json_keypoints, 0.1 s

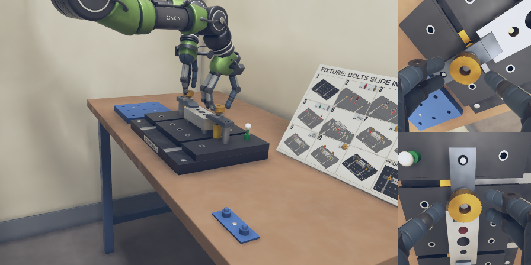R 593 -103 152, -7 1 -100, -99 -9 7, 44, tips 0 -31 146, 12 30 147, -12 30 146. L 589 97 162, 10 12 -99, -63 -76 -16, 44, tips 0 31 145, 12 -30 147, -12 -30 147. Base. Camera 62 -956 413, 45 83 -33, 88 -47 5
{"right": {"points": [601.5, -103.2, 272.1, 624.3, -99.7, 150.1, 560.7, -105.5, 154.8], "thumb": [0.0, -31.2, 145.6], "index": [11.5, 29.7, 146.8], "middle": [-11.5, 30.1, 146.2]}, "left": {"points": [577.1, 81.9, 280.9, 568.6, 72.2, 157.4, 609.0, 120.8, 167.3], "thumb": [0.0, 30.9, 145.0], "index": [11.5, -30.1, 146.7], "middle": [-11.5, -30.1, 146.8]}, "base": [0.0, 0.0, 0.000]}

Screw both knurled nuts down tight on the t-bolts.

{"right": {"points": [611.1, -100.7, 264.4, 624.5, -99.0, 141.0, 562.0, -104.7, 150.4], "thumb": [0.0, -30.6, 145.2], "index": [11.5, 29.6, 146.9], "middle": [-11.5, 30.8, 146.4]}, "left": {"points": [579.6, 81.0, 265.0, 571.7, 70.7, 141.5, 608.1, 122.4, 151.4], "thumb": [0.0, 31.4, 144.9], "index": [11.5, -30.0, 147.2], "middle": [-11.5, -29.7, 146.4]}, "base": [-0.1, 0.0, 0.000]}
